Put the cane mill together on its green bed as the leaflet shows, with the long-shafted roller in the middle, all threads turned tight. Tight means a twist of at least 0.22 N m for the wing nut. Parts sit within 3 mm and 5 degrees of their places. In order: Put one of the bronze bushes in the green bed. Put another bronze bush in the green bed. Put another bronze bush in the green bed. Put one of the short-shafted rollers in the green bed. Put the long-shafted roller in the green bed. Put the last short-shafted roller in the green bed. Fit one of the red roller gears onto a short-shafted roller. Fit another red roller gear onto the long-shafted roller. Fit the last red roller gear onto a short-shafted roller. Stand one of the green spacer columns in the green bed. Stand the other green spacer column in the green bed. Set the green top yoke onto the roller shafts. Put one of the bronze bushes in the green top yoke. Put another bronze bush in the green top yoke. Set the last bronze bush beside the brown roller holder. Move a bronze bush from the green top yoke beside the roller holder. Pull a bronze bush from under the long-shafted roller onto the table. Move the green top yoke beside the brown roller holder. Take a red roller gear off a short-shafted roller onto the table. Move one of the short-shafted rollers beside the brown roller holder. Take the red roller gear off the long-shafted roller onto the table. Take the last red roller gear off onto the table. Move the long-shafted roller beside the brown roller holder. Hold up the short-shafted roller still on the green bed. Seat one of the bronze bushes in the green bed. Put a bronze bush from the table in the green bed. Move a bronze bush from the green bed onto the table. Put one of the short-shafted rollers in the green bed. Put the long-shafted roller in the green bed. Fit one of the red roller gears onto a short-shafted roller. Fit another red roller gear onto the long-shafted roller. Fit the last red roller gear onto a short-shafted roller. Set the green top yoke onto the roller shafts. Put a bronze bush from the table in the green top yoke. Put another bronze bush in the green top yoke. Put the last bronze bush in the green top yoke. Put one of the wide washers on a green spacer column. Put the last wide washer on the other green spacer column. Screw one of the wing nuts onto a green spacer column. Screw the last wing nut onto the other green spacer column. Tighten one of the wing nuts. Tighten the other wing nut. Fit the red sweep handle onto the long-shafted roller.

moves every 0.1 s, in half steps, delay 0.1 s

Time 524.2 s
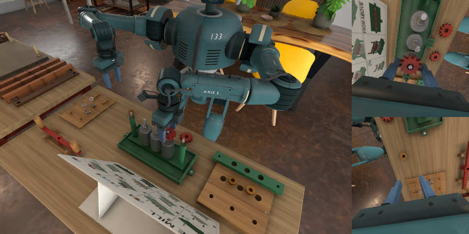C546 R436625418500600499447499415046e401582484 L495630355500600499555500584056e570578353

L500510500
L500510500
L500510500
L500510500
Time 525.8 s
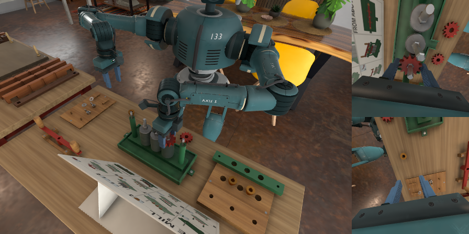C546 R436625418500600499447499415046e401582484 L495638355500600499555501583056e570583353

hold
hold
hold
L500498500
L500488500
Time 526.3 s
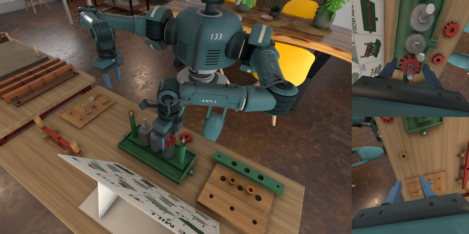C546 R436625418500600499447499415046e401582484 L495638355500600499555501583067e570583353

L500472500e500480502
Re500498500 L500452500e502468502
L500436500500500500503
L502434502500502500500
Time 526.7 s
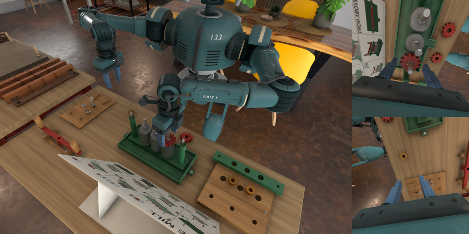C546 R436625418500600499447499415046e401582484 L495632355500600499555501584067e570579353

L504446506500506500500
L506456508500512500500
L510468514500518500500
L515482519500526500500
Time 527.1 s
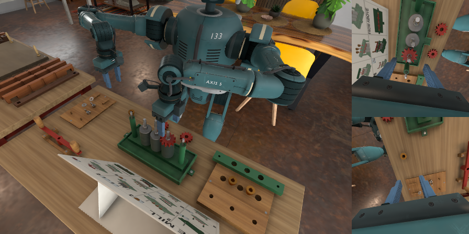C546 R436625419500600499447499415046e401582484 L496620356500600499559501581070e571574354

L521496525500532500500
L525510531500538500500
L527524537500542500500e526512495
L531538541500546500500e528518495
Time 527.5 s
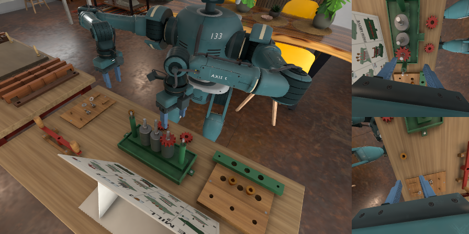C546 R436625418500600499447499415046e401582484 L500619361500600499576501565070e575574353

L536550545500552498500e528524495
L538560547500554498500e526532495
L536566547500552500500e522534497
L532570543500548500500
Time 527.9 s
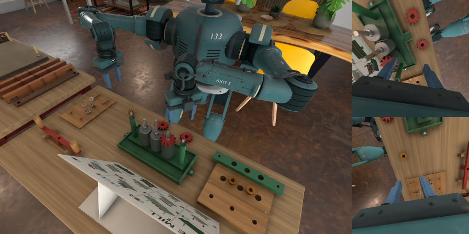C546 R436625418500600499447499415046e401582484 L507629371500600499595500532070e580579352

L529568537500542500500
L523564529502534500500
L517564521500528500500
L511562516500520500500
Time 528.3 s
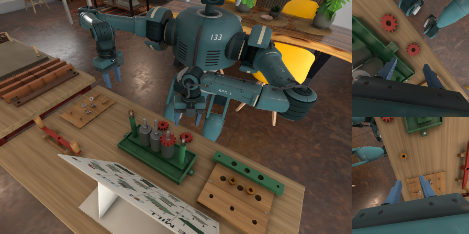C546 R436624418500600499447499415046e401583484 L514644379500600499600500501070e584587352

L508560512500514498500
L506550506500508500500
L502538502500504500500
L500522500
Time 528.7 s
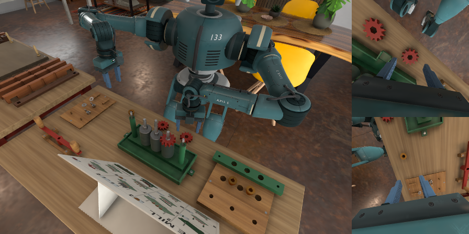C546 R436625418500600499447499415046e401583484 L515656382500600499599500489070e585594352

L500512500
L500506500
hold
hold
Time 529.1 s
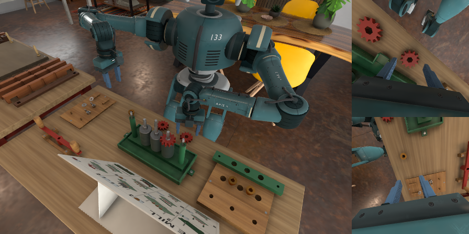C546 R436625418500600499447499415046e401583484 L516660382500600499599500488070e585596352

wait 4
L498514500500502500500
L498526500
L498534502e496510502
L498532502
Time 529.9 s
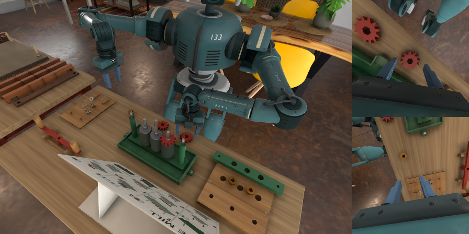C546 R436625418500600499447499415046e401583484 L515663382500600499599500487070e584597353

L500524500
L500516500
L500506498
hold
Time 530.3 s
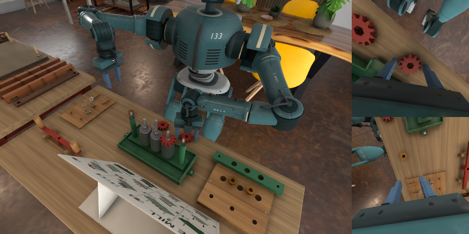C546 R436625419500600499447499415046e401582484 L515668382500600499599500487070e583599353

L500500500500500500460
L500500500500500500460
L500500500500500500460
L500500500500500500460
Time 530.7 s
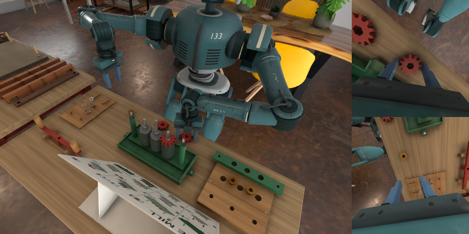C546 R436625418500600499447499415046e401582484 L515668382500600499599500487058e583599353

L500500500500500500490
L500500500500500500490
L500500500500500500490
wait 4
L500488500
L500474500
L494460502500496500500
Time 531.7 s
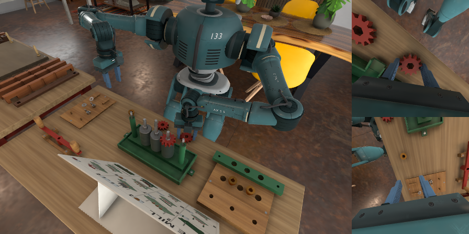C546 R436625418500600499447499415046e401582484 L515668382500600499599500487056e584599353

L488450502500492500500
L478440503500488500500
L470434503500484500500
L462428501500478500500
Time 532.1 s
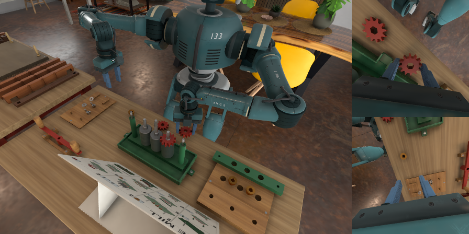C546 R436625418500600499447499415046e401582484 L513657382500600499600500493056e581594352

L456424498500474500500
L456422494500474500500
L458424490500474500500
L457426486500472500500
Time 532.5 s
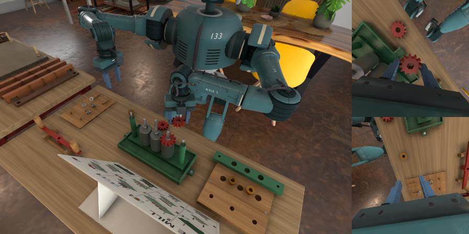C546 R436625418500600499447499415046e401582484 L504641382500600499599500511056e573587353

L457428482500472500500e470456507
L461432477500472502500e472460509
L465436473500472502500e478466509
L469444471500474500500e474468511
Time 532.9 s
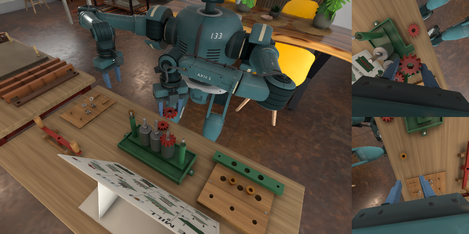C546 R436625418500600499447499415046e401582484 L495626378500600499595500531056e566578354

L469448471500474500500e476470511
L473458469500474500500e478474511
L479466467500476500500
L483476467498478500500
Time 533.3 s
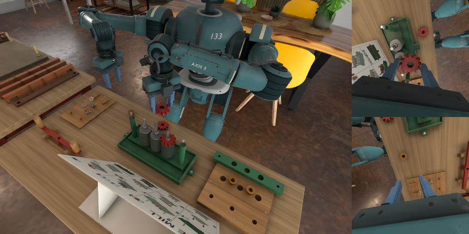C546 R436625418500600499447499415046e401582484 L488615372500600500587500550056e561572357

L485486471498480502500
L489498472500482500500
L491508474500486500500
L495518482500490500500
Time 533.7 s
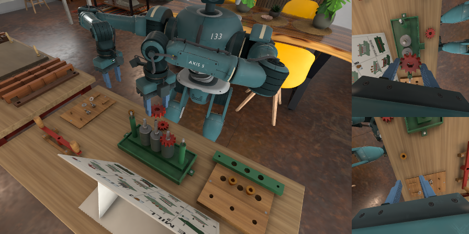C546 R436624418500600499447499415046e401582484 L485611365500600499578500563056e559570358

L498522488500494500500
L500518494
L500510498
L500504500
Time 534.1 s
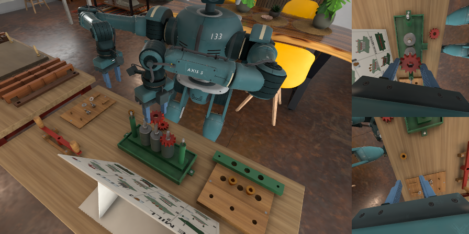C546 R436625418500600499447499415046e401582484 L484615362500600500575500566056e559572357

hold
hold
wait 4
L500502500500498500500
L500506500
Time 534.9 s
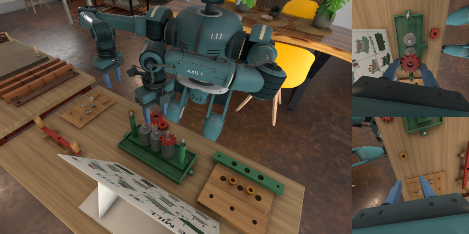C546 R436625418500600499447499415046e401582484 L484616362500600499575500566056e559573357

L500508500
L500510500
L500510500
L500510500
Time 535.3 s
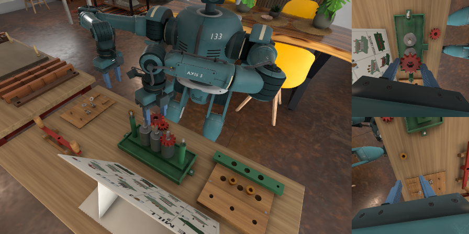C546 R436625418500600499447499415046e401582484 L484618362500600499574500567056e559574357

L500510500
L500510500
L500510500
L500510500
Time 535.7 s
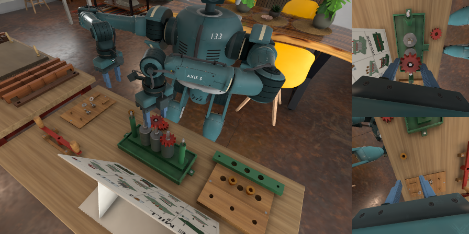C546 R436625418500600499447499415046e401582484 L484620362500600499574500567056e559575357

L500510500
L500510500
L500510500
L500510500
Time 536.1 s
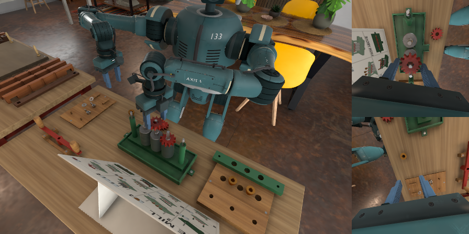C546 R436625418500600499447499415046e401582484 L484623362500600499574500567056e559576356

L500510500
L500510500
L500510500
L500510500
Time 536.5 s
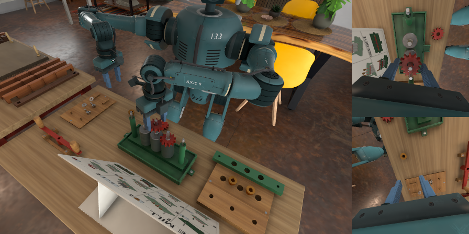C546 R436625418500600499447499415046e401582484 L484625362500600499574500567056e559578356

L500510500
L500510500
L500510500
L500510500e500498500
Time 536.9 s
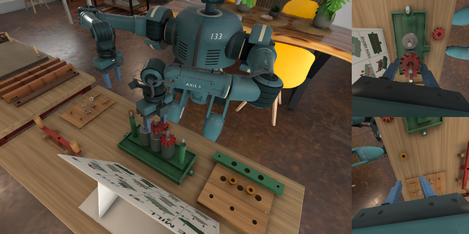C546 R436625418500600499447499415046e401582484 L484628362500600500574500567056e559579356

L500510500
L500508500
L500510500
L500510500
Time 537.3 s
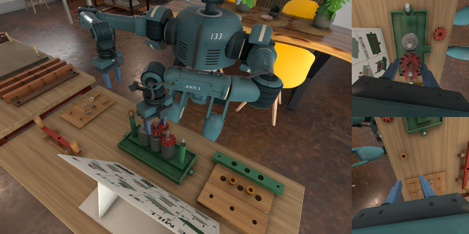C546 R436625418500600499447499415046e401582484 L484630362500600499574500567056e559579356

L500510500
L500510500
L500512500
L500512500
